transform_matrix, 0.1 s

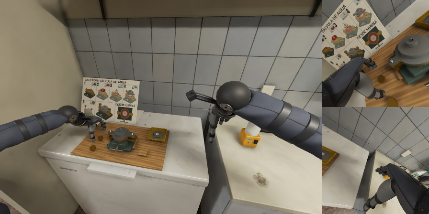R 561 5 222, 0 0 -100, 100 0 0, 96, tips 15 -12 123, 21 106 124, 4 106 125, -13 107 122, -28 104 102. L 475 562 66, 0 0 -100, -97 -23 0, 73, tips 15 -3 125, 24 -91 125, 7 -91 125, -10 -40 66, -21 -39 59. Base. Camera 133 36 553, 78 35 -52, 40 -92 0
right matrix: 0.000 1.000 0.000 0.561 1.000 0.000 0.000 0.005 0.000 0.000 -1.000 0.222; gripper: 0.096; thumb: 0.015 -0.012 0.123; index: 0.021 0.106 0.124; middle: 0.004 0.106 0.125; ring: -0.013 0.107 0.122; little: -0.028 0.104 0.102
left matrix: 0.229 -0.973 -0.004 0.475 -0.974 -0.229 -0.004 0.562 0.003 0.005 -1.000 0.066; gripper: 0.073; thumb: 0.015 -0.003 0.125; index: 0.024 -0.091 0.125; middle: 0.007 -0.091 0.125; ring: -0.010 -0.040 0.066; little: -0.021 -0.039 0.059
base: 0.000 0.000 0.000

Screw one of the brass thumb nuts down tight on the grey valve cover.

left matrix: 0.229 -0.973 0.000 0.476 -0.973 -0.229 -0.001 0.561 0.001 0.000 -1.000 0.061; gripper: 0.066; thumb: 0.015 -0.007 0.125; index: 0.024 -0.086 0.125; middle: 0.007 -0.086 0.125
